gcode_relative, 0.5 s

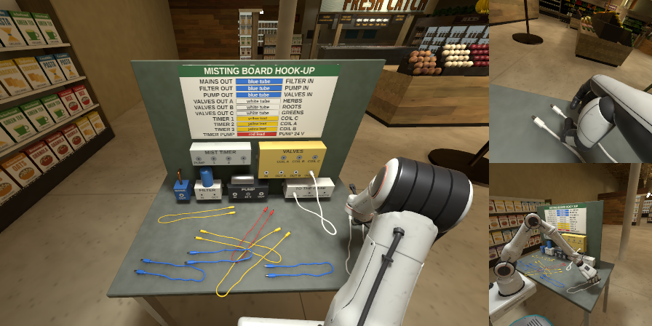R 570 -399 831, 34 -6 -94, -13 -99 2, 11, tips 24 43 155, 25 90 157, 9 62 105, -14 57 94, -30 56 84. Base. Camera 29 159 1584, 80 3 -59, 4 -100 0

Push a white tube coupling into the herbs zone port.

G91 G1 X22.4 Y-7.9 Z-14.8 A0.2 B-6.3 C-2.5 S11.3
